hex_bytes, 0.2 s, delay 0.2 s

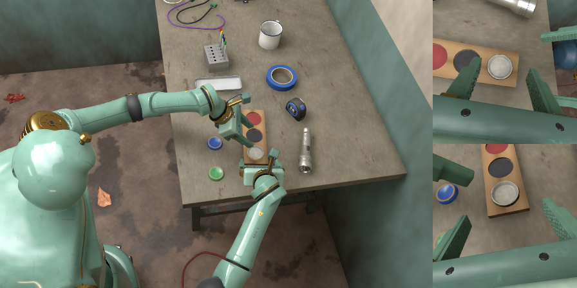R 176 1064 600, 1 62 78, 100 -1 0, 98. L 143 1021 677, 66 75 -4, -5 -1 -100, 62. Camera 1142, 4 85 53, 100 -4 0

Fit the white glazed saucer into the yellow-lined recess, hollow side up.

8028007FA8008008001CE800800800800800800702
